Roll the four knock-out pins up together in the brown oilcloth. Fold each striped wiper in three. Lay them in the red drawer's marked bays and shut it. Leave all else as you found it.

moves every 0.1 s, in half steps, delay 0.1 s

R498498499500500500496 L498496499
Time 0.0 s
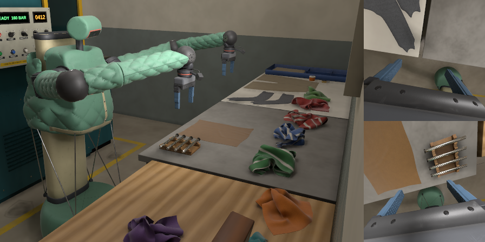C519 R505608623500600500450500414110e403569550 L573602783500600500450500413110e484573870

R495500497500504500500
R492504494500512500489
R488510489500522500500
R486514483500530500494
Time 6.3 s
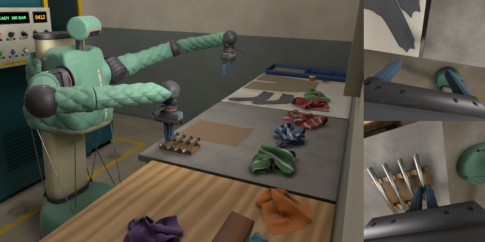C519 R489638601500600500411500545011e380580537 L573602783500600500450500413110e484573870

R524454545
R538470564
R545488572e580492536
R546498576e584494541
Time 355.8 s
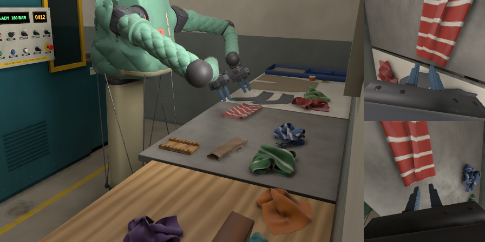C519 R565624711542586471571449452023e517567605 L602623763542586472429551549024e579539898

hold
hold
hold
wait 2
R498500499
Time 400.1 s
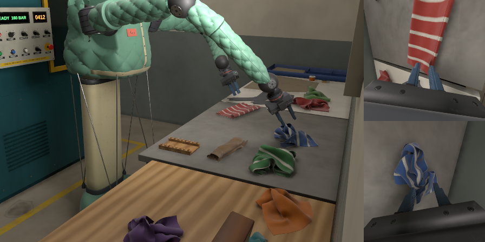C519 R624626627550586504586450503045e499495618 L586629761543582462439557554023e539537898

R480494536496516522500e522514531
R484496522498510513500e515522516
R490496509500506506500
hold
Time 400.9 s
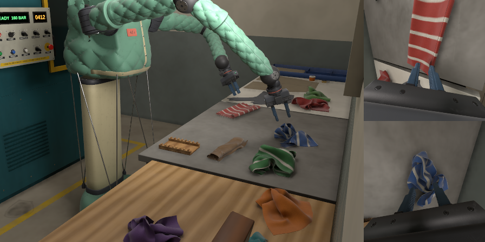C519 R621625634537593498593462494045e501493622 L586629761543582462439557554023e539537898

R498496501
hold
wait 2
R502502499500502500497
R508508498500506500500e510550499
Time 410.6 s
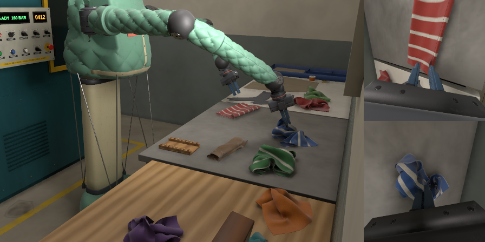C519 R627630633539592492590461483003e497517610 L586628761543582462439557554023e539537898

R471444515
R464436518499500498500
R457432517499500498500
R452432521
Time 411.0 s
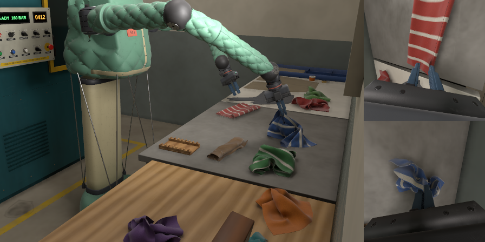C519 R620617637540591492590459483003e491503605 L586629761543582462439557554023e539537898

R448432522e473476475
R451434524500500500500e473488473
R450434522
R449434524
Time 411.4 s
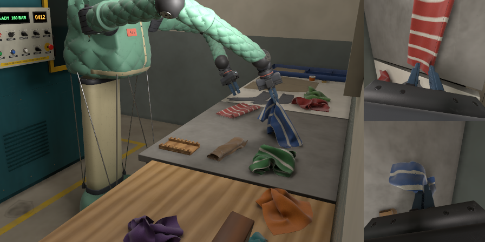C519 R611604642541591492589458484003e483495599 L586629761543582462439557554023e539537898

R445436525
R442434530
R438434530499500498500e474458491
R437438532e475458493
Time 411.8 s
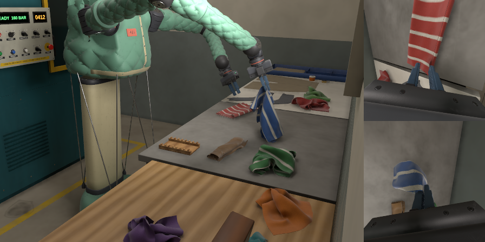C519 R600591647541591492589458484003e475484595 L586629761543582462439557554023e539537898

R434440531e475460495
R435440533e475462495
R434438531e474462496
R438440530e476466497
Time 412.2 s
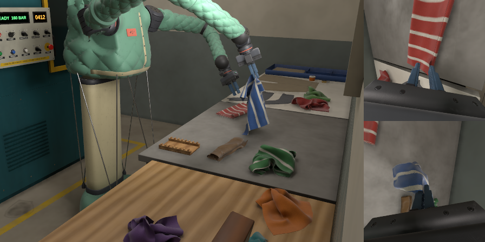C519 R587579654542590492589457484003e467473593 L586629761543582462439557554023e539537898

R449452524e483476499
R465468517e494488502
R481484508e503498503
Re507506502
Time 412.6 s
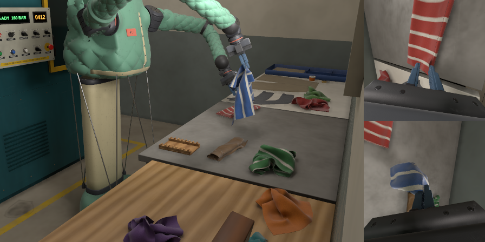C519 R578571659542590492589457484003e463469592 L586629761543582462439557554023e539537898

R498498499
hold
hold
hold
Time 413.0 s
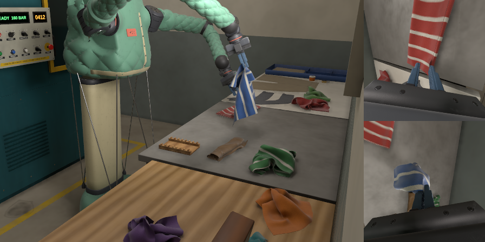C519 R578570659542591492589458484003e463468592 L586629761543582462439557554023e539537898

R496496499
R495498497
hold
hold
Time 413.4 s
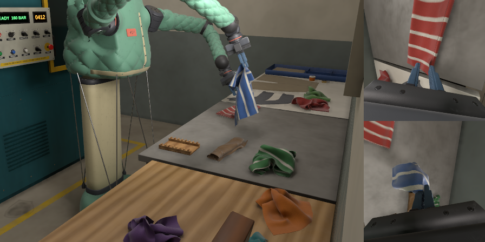C519 R578570659542591492589458484003e463468592 L586629761543582462439557554023e539537898

hold
hold
hold
hold
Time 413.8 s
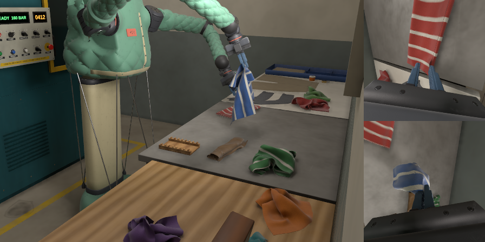C519 R578570659542591492589458484003e463468592 L586629761543582462439557554023e539537898

hold
hold
hold
hold
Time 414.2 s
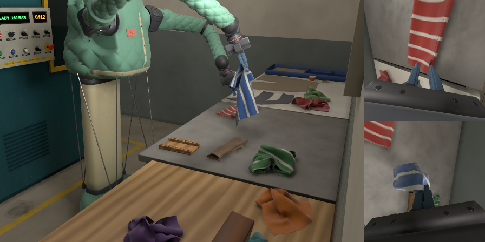C519 R578570659542591492589458484003e463468592 L586629761543582462439557554023e539537898

hold
hold
hold
hold
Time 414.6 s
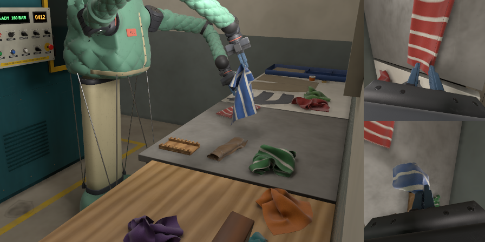C519 R578570659542591492589458484003e463468592 L586629761543582462439557554023e539537898

hold
hold
hold
hold
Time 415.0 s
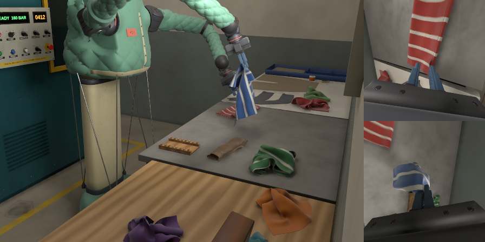C519 R578570659542591492589458484003e463468592 L586629761543582462439557554023e539537898

hold
hold
hold
hold
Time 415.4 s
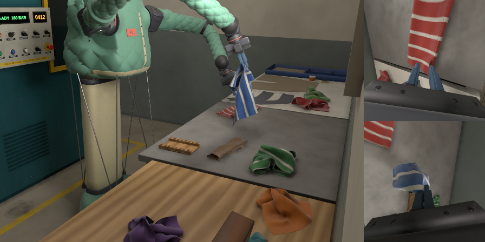C519 R578570659542591492589458484003e463468592 L586629761543582462439557554023e539537898

hold
hold
hold
hold
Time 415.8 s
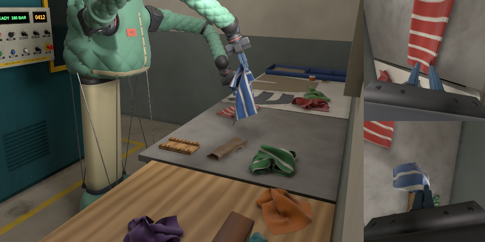C519 R578570659542591492589458484003e463468592 L586629761543582462439557554023e539537898

hold
hold
hold
hold
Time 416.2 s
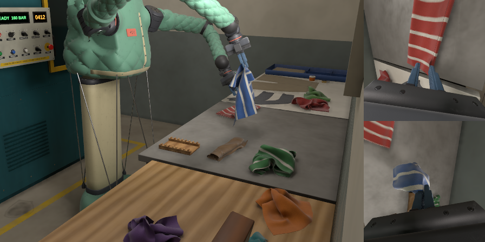C519 R578570659542591492589458484003e463468592 L586629761543582462439557554023e539537898

hold
hold
hold
hold
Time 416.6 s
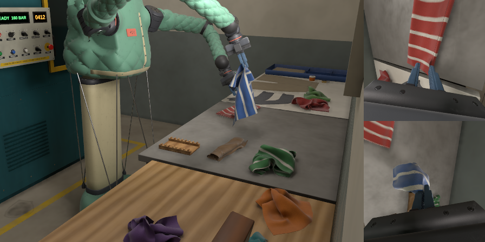C519 R578570659542591492589458484003e463468592 L586629761543582462439557554023e539537898

hold
R494488502501498502500 L496484493498500507500
R492480502 L496472487496498516500
R491470505501498502500 L497456478493496523500
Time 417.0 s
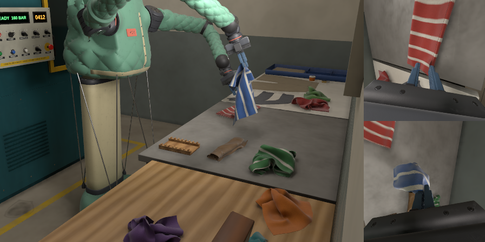C519 R577569659541591492590458484003e462468592 L586627761540583461437556554023e539537898

R487466506501496502500e502492506 L496446474492496530503
R487464506501496502500e499488504 L496442472492496534500
R487462506501496502500e499490504 L497440470492496534500
R487464506501496502500 L497442470492498534500
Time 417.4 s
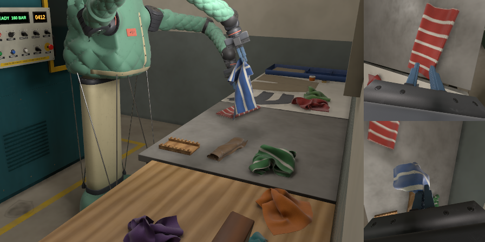C519 R575562660540592494591460486003e460464592 L586615755521588457423542548026e542534896

R487464506501496502500 L495442470492498534500
R487462506501496504500 L497440470490496535500
R487462506 L496440468490496535500
R487464506501498502500 L498442465489496533500
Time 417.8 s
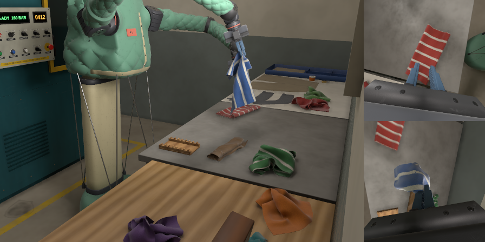C519 R574556662538592495592462489003e458462592 L586606749503588452414527544026e544533894

R487464506501496502500 L496444461487496531500
R487466506501496502500 L499446456480496525500
R487466506501496502500e502492508 L502448451473496521500e519504480
R487466506501496502500 L504448446470494518500
